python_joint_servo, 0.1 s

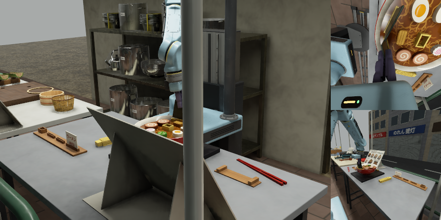R joints -38 19 2 107 -6 60 86, 396 322 161, -6 14 -99, 92 38 0, 1. Torso joints 450. Base. Camera 1310 1266 540, -64 -71 -29, -74 67 -3
arm.servo_j([-0.668, 0.340, 0.043, 1.865, -0.109, 1.046, 1.504])
arm.gripper.move(0.001)
torso.move(0.450)
base.move(0.000, 0.000, 0.000)

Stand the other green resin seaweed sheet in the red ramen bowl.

arm.servo_j([-0.647, 0.342, 0.055, 1.875, -0.071, 1.029, 1.477])
arm.gripper.move(0.000)
